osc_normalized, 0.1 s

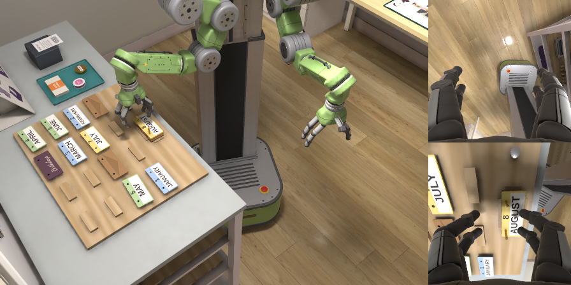R 153 -401 94, 0 0 -100, -45 89 0, 69, tips 18 -42 147, 18 42 147, -18 42 146, -18 -42 147. L 394 236 98, 0 0 -100, 0 -100 0, 126, tips 18 74 147, 18 -74 147, -18 -74 147, -18 74 147. Base. Camera 1338 -324 1285, -64 11 -76, 20 98 -2

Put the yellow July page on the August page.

[0.015, -0.134, -0.012, 0.003, 0.001, 0.005, -0.10, 0.000, 0.000, 0.000, 0.000, 0.000, 0.000, 0.000, 0.000, 0.000, 0.000, 0.000, 0.000, 0.000, 0.000, 0.000, 0.000, 0.000, 0.000, -1.00, 0.000, 0.000, 0.000, 0.000, 0.000, 0.000, 0.000, 0.000, 0.000, 0.000, 0.000, 0.000, 0.000, 0.000, 0.000]
